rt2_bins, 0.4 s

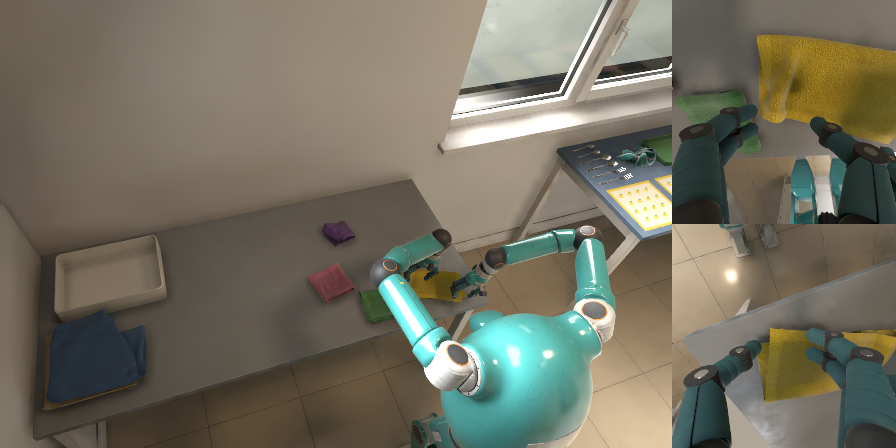R 378 -104 56, 5 23 -97, 23 94 23, 50, tips 0 -34 146, 12 33 147, -12 33 147. L 476 52 95, 4 15 -99, -24 -96 -15, 58, tips 0 38 145, 12 -37 147, -12 -37 147. Base. Camera -354 760 1567, 60 -25 -76, -32 -95 7

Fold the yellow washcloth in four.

0 137 124 129 123 128 125 153 128 128 128 128 128 128 128 128 128 128 151 140 122 130 129 138 128 128 128 128 128 128 128 128 128 128 128 128
